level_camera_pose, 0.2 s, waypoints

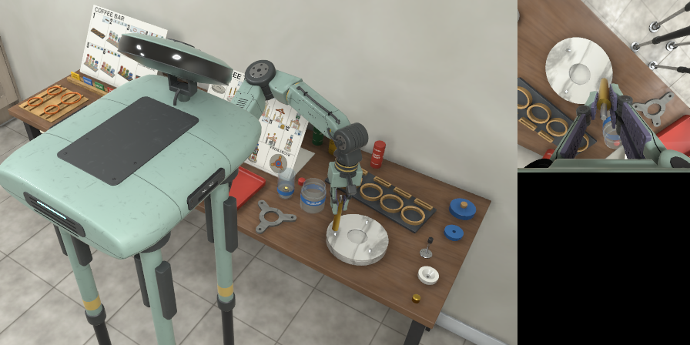R 256 1094 1102, 0 100 0, -99 0 -11, 18. Base. Camera 1253, 1 66 75, 100 -2 0
R564774526500600500401500489018 B500500500

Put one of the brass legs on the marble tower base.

R565774526500600500401500489012
